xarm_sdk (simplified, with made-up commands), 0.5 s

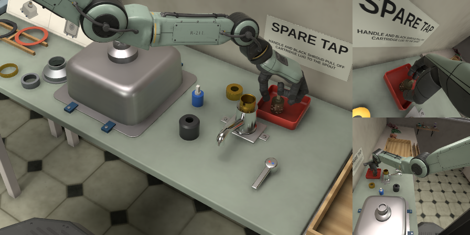R 652 -466 58, 0 0 -100, 57 -82 0, 46, tips 19 23 148, 31 89 150, 7 88 150, -14 49 74. Camera -339 -881 974, 57 45 -69, 61 -79 -1
arm.set_servo_cartesian([652.2, -465.9, 58.1, 180.0, 0.1, 35.0])
arm.set_gripper_position(343)
arm.move_thumb(19.0, 23.0, 148.1)
arm.move_index(31.0, 88.8, 149.8)
arm.move_middle(7.4, 88.2, 149.6)
arm.move_ring(-13.7, 49.1, 74.1)

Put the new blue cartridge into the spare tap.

arm.set_servo_cartesian([622.1, -408.3, 101.1, 180.2, 2.6, 12.1])
arm.set_gripper_position(463)
arm.move_thumb(19.0, 15.5, 148.1)
arm.move_index(31.0, 97.0, 149.8)
arm.move_middle(8.1, 97.1, 149.5)
arm.move_ring(-13.7, 48.7, 78.9)
